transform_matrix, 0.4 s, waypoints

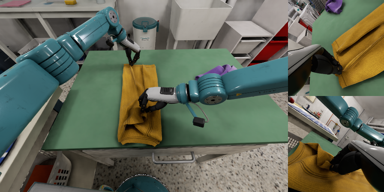R 413 25 859, -6 45 -89, 20 88 43, 0, tips 15 38 125, 21 51 126, 5 51 125. L 702 123 848, -2 14 -99, -33 93 14, 0, tips 13 -41 126, 22 -47 125, 3 -51 126. Base. Head 6 53. Camera 203 7 1217, 60 6 -80, 10 -100 0
right matrix: -0.979 0.198 -0.058 0.413 0.151 0.879 0.453 0.025 0.140 0.435 -0.889 0.859; gripper: 0.000; thumb: 0.015 0.038 0.125; index: 0.021 0.051 0.126; middle: 0.005 0.051 0.125
left matrix: -0.943 -0.332 -0.018 0.702 -0.331 0.933 0.139 0.123 -0.030 0.137 -0.990 0.848; gripper: 0.000; thumb: 0.013 -0.041 0.126; index: 0.022 -0.047 0.125; middle: 0.003 -0.051 0.126
base: 0.000 0.000 0.000
head: 0.098 0.920

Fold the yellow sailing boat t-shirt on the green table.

right matrix: -0.977 0.208 -0.044 0.410 0.179 0.917 0.357 0.056 0.115 0.341 -0.933 0.885; thumb: 0.019 0.069 0.110; index: 0.019 0.030 0.115; middle: 0.005 0.042 0.120
left matrix: -0.940 -0.341 -0.017 0.702 -0.340 0.931 0.131 0.123 -0.029 0.129 -0.991 0.848; thumb: 0.019 -0.076 0.110; index: 0.018 -0.029 0.115; middle: 0.005 -0.040 0.120
head: 0.097 0.919
